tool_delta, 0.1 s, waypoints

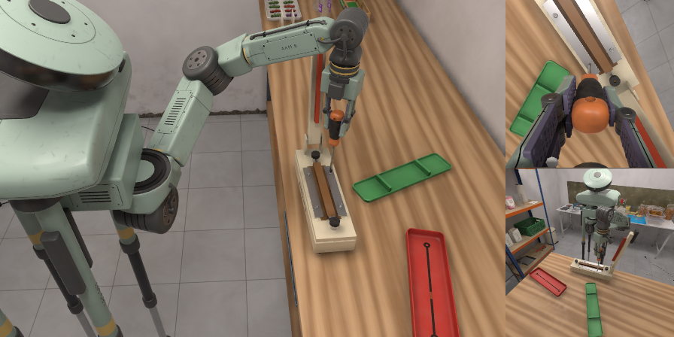R 195 654 865, 0 100 1, -87 0 49, 31. Base. Camera 889, -1 68 73, 100 1 0

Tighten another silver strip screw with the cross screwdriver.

R498502502500501579491 B500500500
